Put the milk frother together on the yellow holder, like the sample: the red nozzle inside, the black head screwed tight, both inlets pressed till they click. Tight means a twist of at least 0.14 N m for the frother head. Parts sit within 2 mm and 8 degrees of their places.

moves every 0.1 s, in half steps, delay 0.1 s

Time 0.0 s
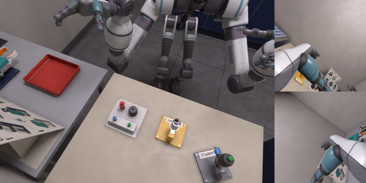C559 R453592375487495401402484513119t521486652i530630654m506630655e473713437 L602596355400505505505506600119t521513652i530370654m506370654e667710395

hold
Ri499500500m500498500
Ri497500500m500476498
Ri494500500m501446482
Ri493500499m502434454
Rm502453449
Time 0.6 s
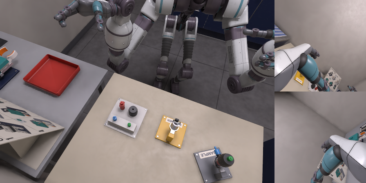C559 R453592375488495401402484513101t521486652i525629653m506587644e473713437 L602596355400505505505506600119t521513652i530370654m506370654e667710395

Rm502480464
hold
Rm500499492
Ri499499500m500500494
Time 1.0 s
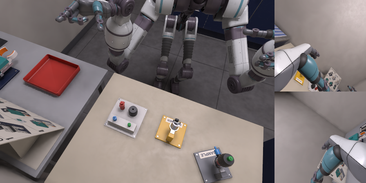C559 R453592375488495401402484513083t521486652i522626654m508554598e473713437 L602596355400505505505506600119t521513652i530370654m506370654e667710395

R507500501504492505500t500503501i499496500m500500496
R519500502512480507500t500507501i500494500
R532500502520464515500t500510501i500494499
R543498502527452520500t500511501i500493499
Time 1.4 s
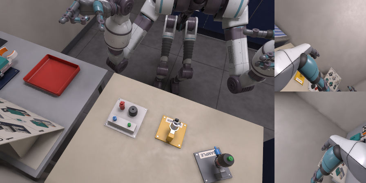C559 R456592375497500400402480503074t522492653i521618656m508554593e469711439 L602596355400505505505506600119t521513652i530370654m506370654e667710395

R551500500534444524500t500510500i500492499
R555498500536440525500t500510500i500491500
R557500499536438525500t500511500i500490500
R557498499536438525500t500511500i500490500
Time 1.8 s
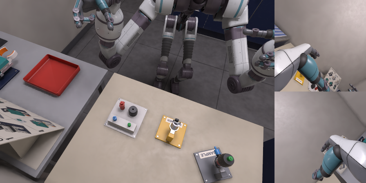C559 R469593375533526409413469460055t522505653i521607655m508554593e455700442 L602596355400505505505506600119t521513652i530370654m506370654e667710395

R558498497536438525500t500510500i500489500e423414525
R559498494537438527500t500510500i501489500e419404534
R559498494536436525500t500510500i501489500e421394540
R561498493535436523500t500509500i501489500e437392521
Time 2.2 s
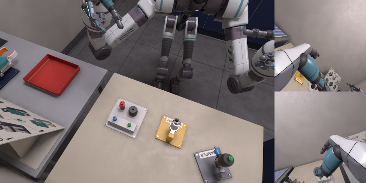C559 R482595374558555440445473421035t522518654i522593655m508554593e440681448 L601596356400505505505506600119t521513652i530370654m506370654e667710395

R561498493535440523500t500510500i500495500e447390514
R560498491533444522500t500510500i500496500e456384510
R554498492529448519500t500507498i501491498m500500499e471398499
R545500492525456515500t500499500i500498500m500501500e496426469
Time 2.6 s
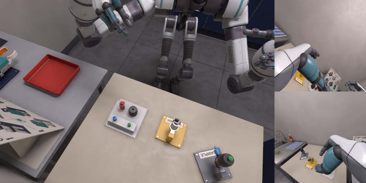C559 R495596374564575483486490402019t522530654i523585655m508554593e431658450 L602596355400505505505506600119t521513652i530370654m506370654e666710395

R532500493518470509500t499500500m500500501e506452466
R517502494509484505500t500505500i500497500m500500499e502476486
Rt501516496i502486496m500500496e498492501
R497498504t500501500i500501500m500500501
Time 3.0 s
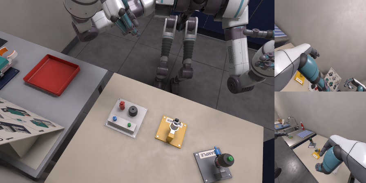C559 R501597374560580504505501400013t521533653i523580654m509554592e432651445 L602596355400505505505506600119t521513652i530370654m506370654e667710395

Ri499507501m500500502
hold
hold
R501502497
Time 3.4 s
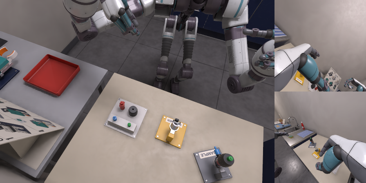C559 R501597374560580503505500400015t521533653i523583654m509554593e431652446 L602596355400505505505506600119t521513652i530370654m506370654e667710395

hold
hold
hold
Re493492512
Re481476534
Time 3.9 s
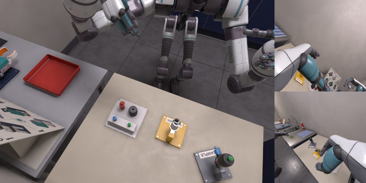C559 R501597374560580503505500400016t521532653i523583654m509554593e431651446 L602596355400505505505506600119t521513652i530370654m506370654e667710395

R500498500e471464551
Re471458556
Re474458557
Re477460555
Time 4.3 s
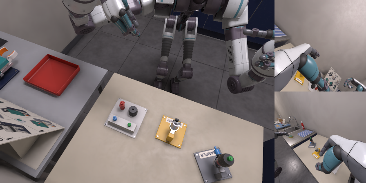C559 R501597374560580504505501400016t521532653i523583654m509554593e426643457 L602596356400505505505506600119t521513652i530370654m506370654e667710394

Re480462552
Re484464545
Re487466542
R500498500e489464538
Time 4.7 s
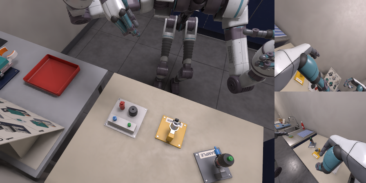C559 R501597374560580504506501400016t521532653i523583654m509554593e422635466 L602596355400505505505506600119t521513652i530370654m506370654e667710395

Re490470536
Re491474533
Re493470532
Re494474529
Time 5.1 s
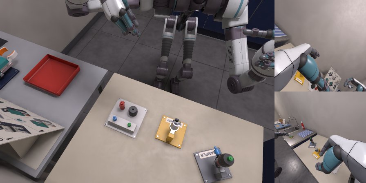C559 R501597374560580504505501400016t521532653i523583654m509554593e421629472 L602596355400505505505506600119t521513652i530370654m506370654e667710394

Re494474525
R500502500500502500500e495478522
Re497480521 Le498500501
Re499480521
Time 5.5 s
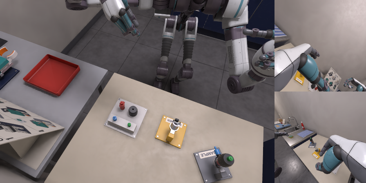C559 R501597374560580503505501400016t521532653i523583654m509554593e420624477 L602596355400505505505506600119t521513652i530370654m506370654e666709395

Re501480520
R500498500
Re499486516
Re500480518
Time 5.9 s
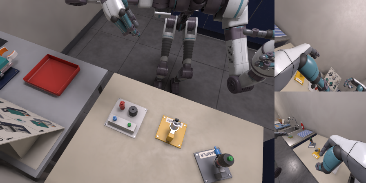C559 R501597374560580503505500400016t521532653i523583654m509554593e420621479 L602596356400505505505506600119t521513652i530370654m506370654e666710394

hold
Re500488513
hold
hold
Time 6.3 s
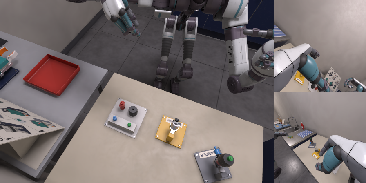C559 R501597374560580503505500400016t521532653i523584654m509554593e420618482 L602596356400505505505506600119t521513652i530370654m506370654e666710394

hold
hold
hold
R494518487
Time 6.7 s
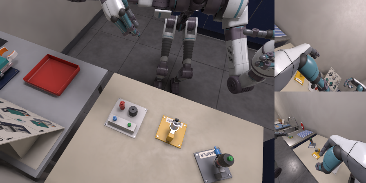C559 R501597374560580503505500400016t521532653i523584654m509554593e420618482 L602596355400505505505506600119t521513652i530370654m506370654e666710394

R486538471
R480562454
R476574445
R473582440
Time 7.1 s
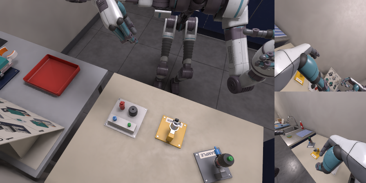C559 R498606367560580503505501400016t521532653i523584654m509554593e420621481 L602596355400505505505506600119t521513652i530370654m506370654e666710394

R473582438e500510496
R474584437497502499500e500510491
R475582439
R473586440
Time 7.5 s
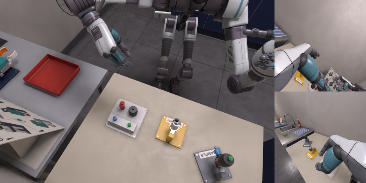C559 R493623355560580503505500400016t521532653i523584654m509554593e420624478 L602596355400506505505506600119t521513652i530370654m506370654e666710394

R473586440
R475588443
R478588449
R483586459e502514486
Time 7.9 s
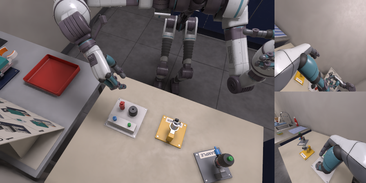C559 R487641343560580503505500400016t521532653i523584654m509554593e421628473 L602596355400506505505506600119t521513652i530370654m506370654e666710394

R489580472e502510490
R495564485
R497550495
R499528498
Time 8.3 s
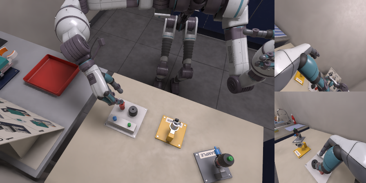C559 R485657338560580503505500400016t521532653i523584654m509554593e421630471 L602596355400506505505506600119t521513652i530370654m506370654e666710395

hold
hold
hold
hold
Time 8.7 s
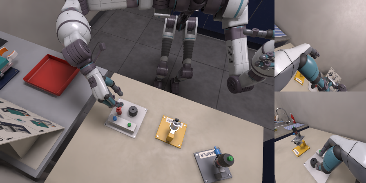C559 R485659338560580503505500400016t521532653i523584654m509554593e421630472 L602596355400505505505506600119t521513652i530370654m506370654e666710395

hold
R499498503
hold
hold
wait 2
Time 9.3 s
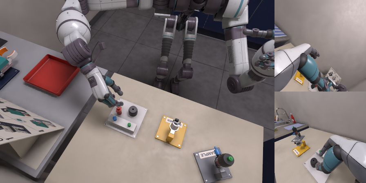C559 R485659338560580503505500400016t521532653i523584654m509554593e421630472 L602596355400505505505506600119t521513652i530370654m506370654e666710395

R498502501500516500500
R496502502500536500500
R497502504500550500500
R499502503500556500500
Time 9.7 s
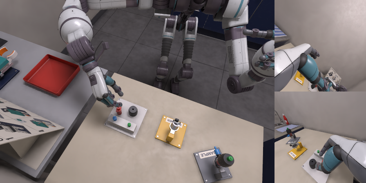C559 R484659337559580490484500401016t521532653i523584654m509554593e420630477 L601596355400505505505506600119t521513652i530370654m506370654e666710395

R500504500500560500500
R500504500500560500500
R500504500500560500500
R502504499501566502500
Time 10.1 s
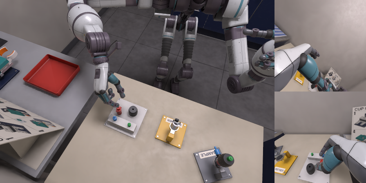C559 R484659337551579467445500417016t521532653i523584654m509554593e420630480 L602596355400505505505506600119t521513652i530370654m506370654e666710395

R503506496501574502500
R505504496501578502500
R504504494501580502500
R504502494499574503500
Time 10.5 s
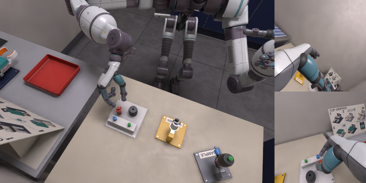C559 R483660335527579445410501457016t521532653i523584654m509554593e422630467 L602596356400505505505506600119t521513652i530370654m506370654e666710395

R506504493502568504500e537492387
R505504496502554504500e535484406
R505500496502540504500
R502500499501524502500
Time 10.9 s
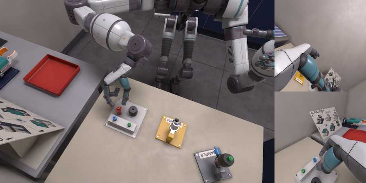C559 R482660334504579438400500494016t521532653i523584654m509554593e428628449 L602596355400505505505506600119t521513652i530370654m506370654e666710394

hold
hold
hold
R501522497t500502500e503498496
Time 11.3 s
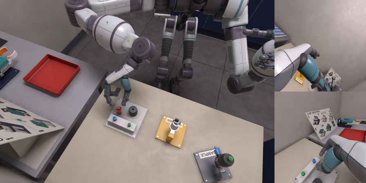C559 R482660334501579438400500498016t521532653i523584654m509554593e429628447 L601596356400505505505506600119t521513652i530370654m506370654e666710394

R503542496t500504500i500497500
R501546497
R500536500i500497500
R500522500t501506499i501496499m500500499
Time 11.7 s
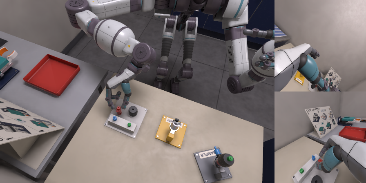C559 R483668333501579439400500498011t521536653i523581654m509554593e429630446 L602596355400505505505506600119t521513652i530370654m506370654e666710395

R500512500t500500501i500501500m500500501
Rt500501500i500499500m500500501
Rt501507498i501492499m500500497
Rt500499500i500500501m500500499
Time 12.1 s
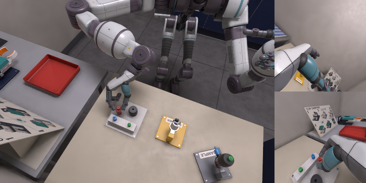C559 R483670333501579439400500498006t522539653i524578654m509554592e429631446 L602596355400505505505506600119t521513652i530370654m506370654e666710395

hold
Ri499504501m500500502
Rt500501500i500498500
Rt500505500i501495500
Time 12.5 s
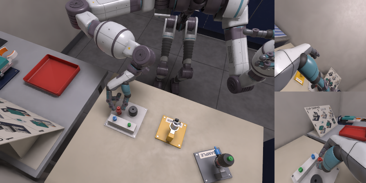C559 R483670333501579439400500498009t521537653i523579655m509554593e429631446 L602596355400505505505506600119t521513652i530370654m506370654e666710395

Ri501495500
Rt500505500i501495500
Rt500504500i500495500
Rt500499500i500497500
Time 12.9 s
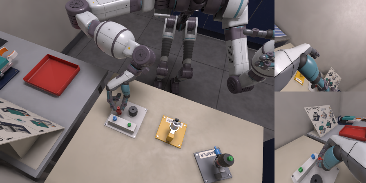C559 R483670333501579439400500498001t522542654i524574655m509554593e429631446 L602596355400505505505506600119t521513652i530370654m506370654e666710395

Rt500504498i500496498m500500499
Rt500509497i501492497m500500496
Rt501513496i502490496
Rm500500496
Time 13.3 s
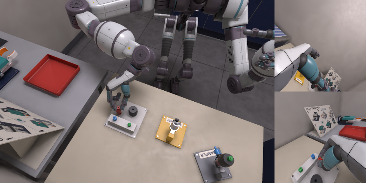C559 R483670333501579439400500498000t521543653i524572655m509554590e429631446 L602596355400505505505506600119t521513652i530370654m506370654e666710395

Rm500500496
Rm500500496
Rt502510497i501490497m500500496
R500496500
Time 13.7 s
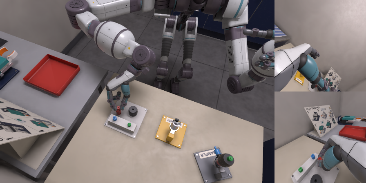C559 R483670333501579439400500498000t521544653i524572654m509554585e429631446 L602596355400505505505506600119t521513652i530370654m506370654e666710395

R501478502m500500496
R503456501
R506428499500496500500m500500496e502470499
R513408494500488500500e501464502
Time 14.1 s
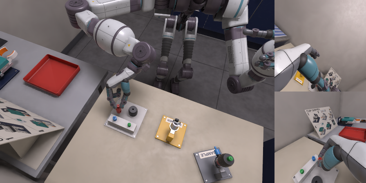C559 R483662333502579439400500497000t521544653i524572655m509555581e429628446 L601596355400505505505506600119t521513652i530370654m506370654e666710395

R527400487500472500500m500501498e498462510
R544412481502454499500
R560424473499438498500
R571442468499428498500
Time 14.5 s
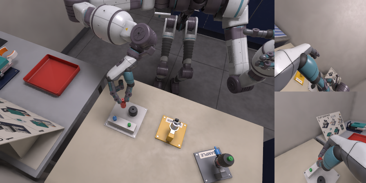C559 R493643329519580442405500468000t521544653i524572655m509556579e429622449 L602596356400505505505506600119t521513652i530370654m506370654e666710395

R576458464497422499500e492496520
R579472462496420497500e497500508
R581482461498420496500e502502495
R580488459498420496500
